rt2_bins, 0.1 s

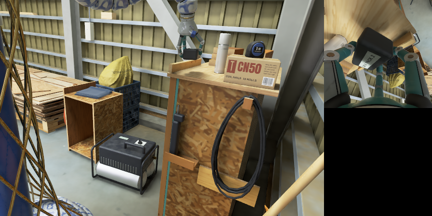R 586 -433 1121, 36 2 -93, -17 98 -5, 72, tips 0 -59 146, 29 22 150, -29 22 149. Camera -381 -831 1201, 83 44 -34, 49 -87 8

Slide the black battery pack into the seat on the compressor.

0 128 128 128 128 128 128 153 128 128 128 128 128 128 128 128 128
